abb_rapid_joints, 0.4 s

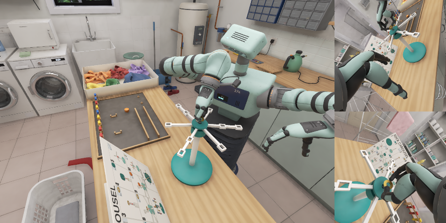R joints 116 33 -58 87 113 -122 112, 524 43 288, 2 0 -100, 100 9 2, 10, tips 15 23 91, 15 54 92, 5 38 53. L joints -55 134 90 74 164 -96 -9, 503 296 308, 1 1 -100, -47 88 0, 81, tips 13 10 103, 18 -89 104, 3 -90 105. Torso joints 201. Base. Camera 935 231 647, -61 -51 -60, -66 75 2
T_ROB_R: MoveAbsJ [116.1,33.0,-58.2,86.5,112.5,-122.0,112.4], vmax, fine, tool0;
T_ROB_R: g_MoveTo 10.3;
T_ROB_R: Set_thumb [14.6,22.8,91.1];
T_ROB_R: Set_index [14.5,53.8,92.0];
T_ROB_R: Set_middle [5.2,37.7,52.6];
T_ROB_L: MoveAbsJ [-54.9,133.5,90.3,74.4,164.1,-96.4,-9.3], vmax, fine, tool0;
T_ROB_L: g_MoveTo 80.6;
T_ROB_L: Set_thumb [12.7,10.4,103.3];
T_ROB_L: Set_index [17.8,-89.1,104.2];
T_ROB_L: Set_middle [3.4,-89.6,105.2];
Set_torso [200.5];
Set_base [0.0,0.0,0.0];

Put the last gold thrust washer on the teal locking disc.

T_ROB_R: MoveAbsJ [116.0,33.4,-58.2,87.0,112.7,-122.0,112.5], vmax, fine, tool0;
T_ROB_R: g_MoveTo 0.0;
T_ROB_R: Set_thumb [15.1,30.4,87.4];
T_ROB_R: Set_index [15.5,46.6,88.7];
T_ROB_R: Set_middle [5.2,37.7,52.5];
T_ROB_L: Set_thumb [12.7,10.3,103.3];
Set_base [0.0,-0.1,0.0];
